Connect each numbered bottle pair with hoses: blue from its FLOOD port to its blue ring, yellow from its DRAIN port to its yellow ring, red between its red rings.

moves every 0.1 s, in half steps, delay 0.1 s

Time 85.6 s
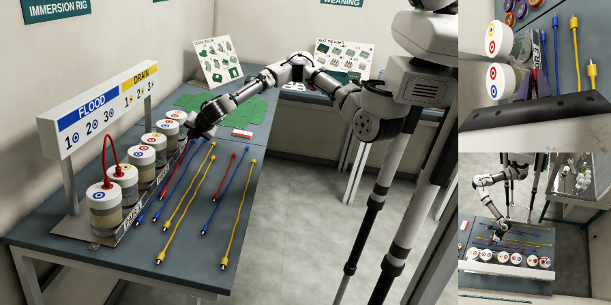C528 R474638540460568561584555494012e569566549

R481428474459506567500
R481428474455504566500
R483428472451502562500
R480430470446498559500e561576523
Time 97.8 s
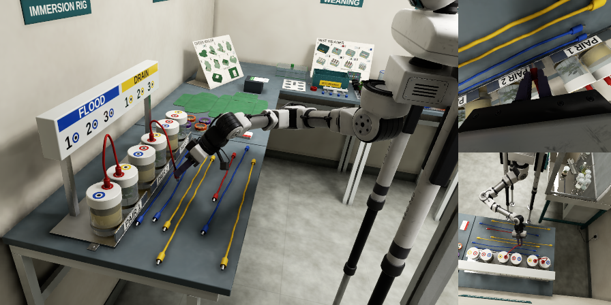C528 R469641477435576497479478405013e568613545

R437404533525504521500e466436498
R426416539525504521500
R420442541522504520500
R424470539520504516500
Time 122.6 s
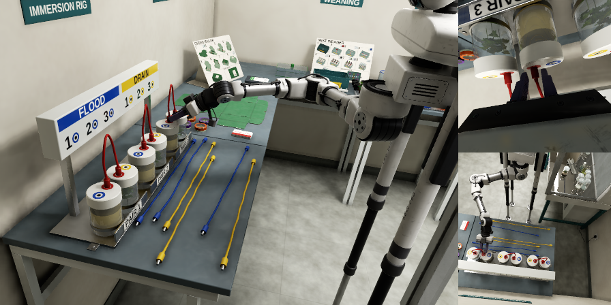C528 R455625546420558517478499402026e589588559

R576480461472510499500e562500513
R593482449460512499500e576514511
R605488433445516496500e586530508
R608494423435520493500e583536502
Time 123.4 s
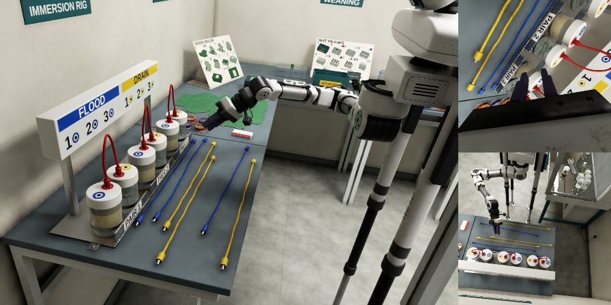C528 R489622519426567492453440435026e614598560

R474538376433526478500e419558481
R455542372435526475500e400560471
R447544371436528471500e393560462
R445544372438528469500e394558452
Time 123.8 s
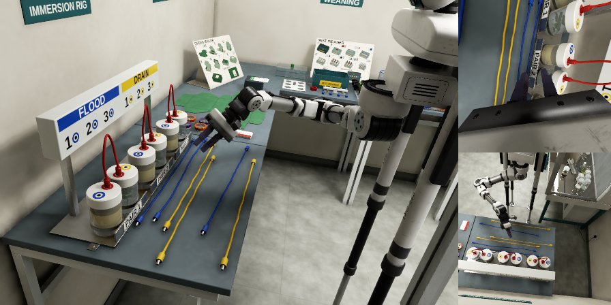C528 R483630493434570472433429479026e599610557

R447544371440528465500e399556443
R447542373443528462500e404552437
R446542381447526464500e414546434
R445544394454524467500e424540432
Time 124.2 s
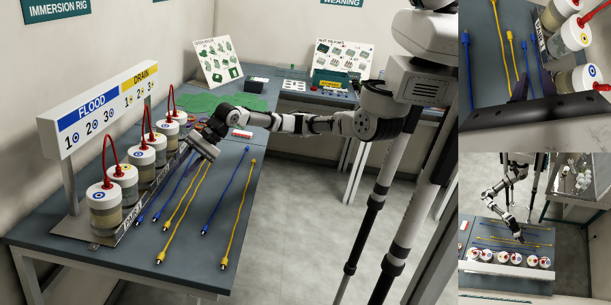C528 R472639466445570455417449521026e577622545

R442548414465518474500e436532437
R440548434476514481500e445522444
R445544460487508489500
R451538479494504497500
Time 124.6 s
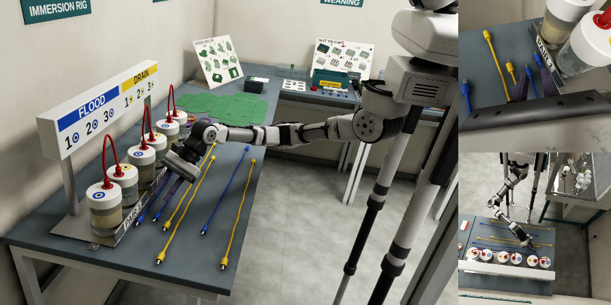C528 R460649449452568445413472541026e562628532

R463526494
R477518497
R490510499
hold
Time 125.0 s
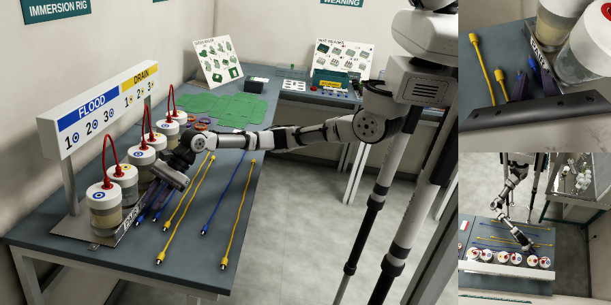C528 R453654447452568444413473542026e558630526

R498500502
hold
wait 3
R499502492502494500500
R496506482502490498500
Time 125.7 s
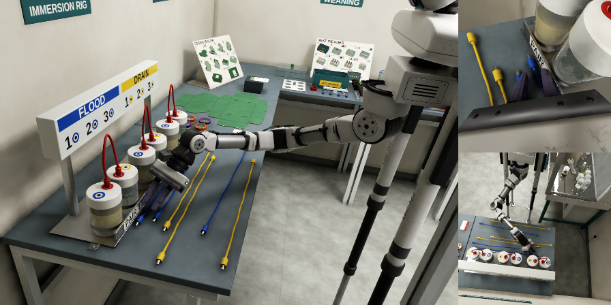C528 R453654447452568444413473542026e557630526

R491510473504486498500
R488514469504484500500
R489516473504488500500e476486483
R492518479502494500500
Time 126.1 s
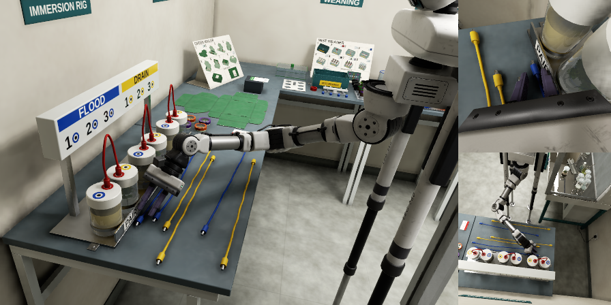C528 R451656441458569441409473532026e553628523

R492514487
R495510491
hold
hold
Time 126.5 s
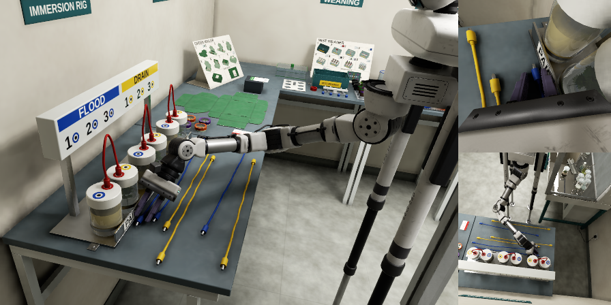C528 R449659439459570441409473531026e550627520

hold
R500502500500500500473
hold
hold
hold
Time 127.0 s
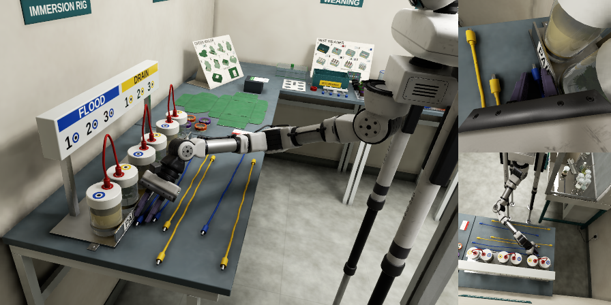C528 R449659439459570441409473531021e550628520

hold
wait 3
R500492500
R500482500
R500472500
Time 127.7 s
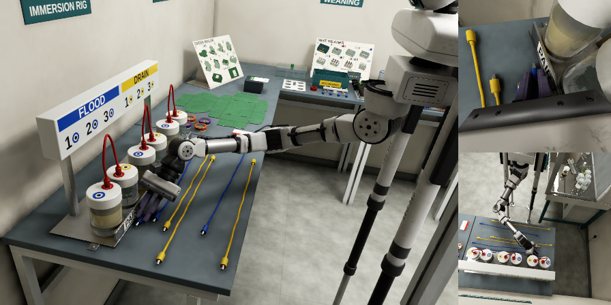C528 R449659439459570441409473531013e550627520

R500468500
R500476500
R500488500
hold
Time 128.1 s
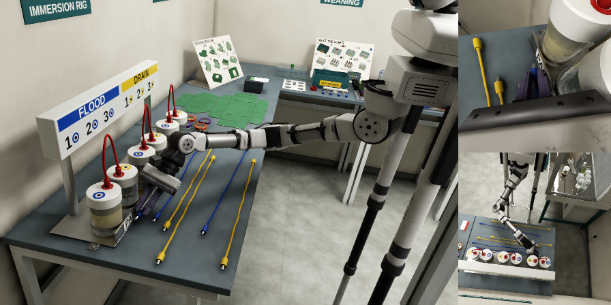C528 R449653439459570441409473531013e549625521

hold
hold
R504494500
R512486497
R531480492e512496517
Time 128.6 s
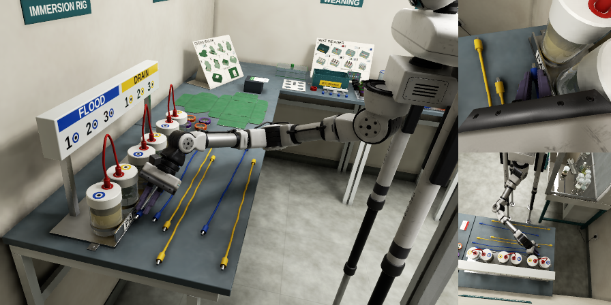C528 R450652439459570441409473531013e549625521

R551478486e521500524
R570478478504498504500e527506527
R577480473509496507500e525506525
R571480472518494514500e514494520
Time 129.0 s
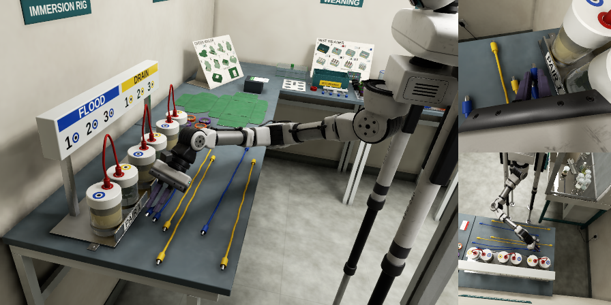C528 R459648436459570442409471530013e553625525

R557480471529490521500e495476513
R533476472543486527500e470452501
R509472475554484534500e448432486
R495466476562482535500e434414473
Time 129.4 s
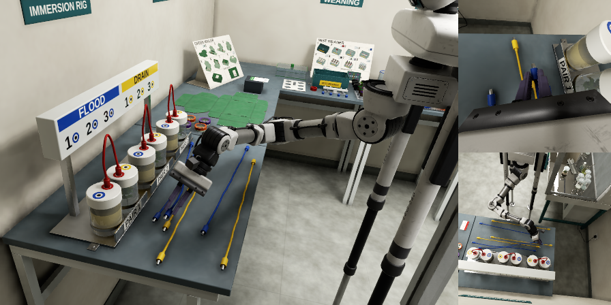C528 R471644430452574454413453516013e553621528

R491464477566480533500e429404460
R490462479568480528500e429398446
R488460479571480524500e434398435
R490460479573482520500e440398420
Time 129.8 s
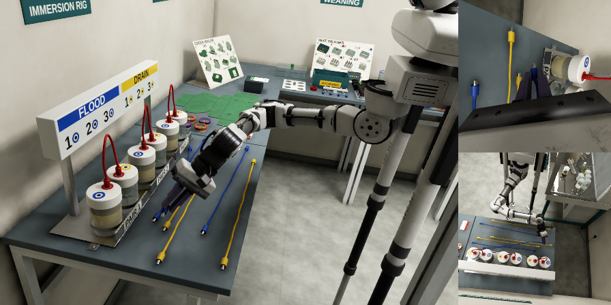C528 R470637426438576482427435478013e539602520

R492460479574482514500e447398409
R494460481573484504500e456410398
R494462481572488494500e465424391
R486462484567492486500e476432394
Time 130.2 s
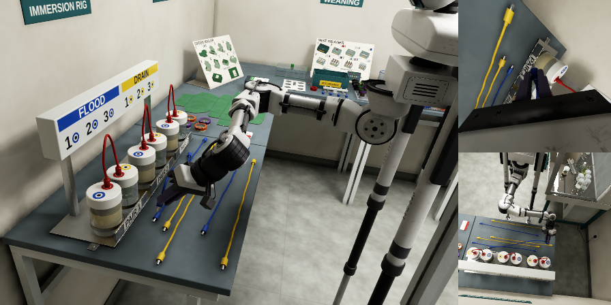C528 R468628422431571513439452437013e527581502

R474464487558494481500e484446401
R451464494544496481500e493462420
R428470502532498484500e496478434
R405474511519500490500e498490446
